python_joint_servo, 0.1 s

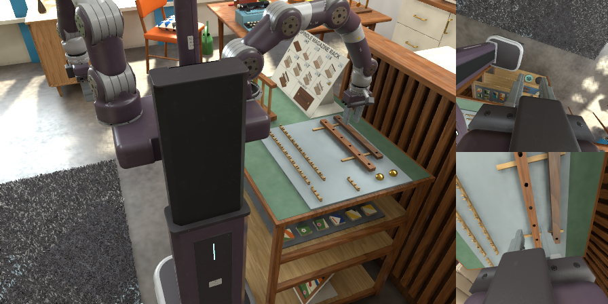R joints 89 50 24 71 0 35 -89, 68 -651 137, 0 2 -100, 0 -100 -2, 36. L joints 19 -2 28 124 0 29 77, 307 273 299, 0 0 -100, 99 12 0, 34. Torso joints 844. Base. Camera -883 188 908, 74 -26 -62, -34 -94 -1
right.servo_j([1.553, 0.876, 0.427, 1.246, 0.002, 0.611, -1.556])
right.gripper.move(0.036)
left.servo_j([0.340, -0.029, 0.497, 2.163, 0.008, 0.507, 1.340])
left.gripper.move(0.034)
torso.move(0.844)
base.move(0.000, 0.000, 0.000)

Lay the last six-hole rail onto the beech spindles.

right.servo_j([1.555, 0.875, 0.428, 1.246, 0.000, 0.603, -1.554])
left.servo_j([0.341, -0.028, 0.497, 2.163, 0.007, 0.506, 1.340])
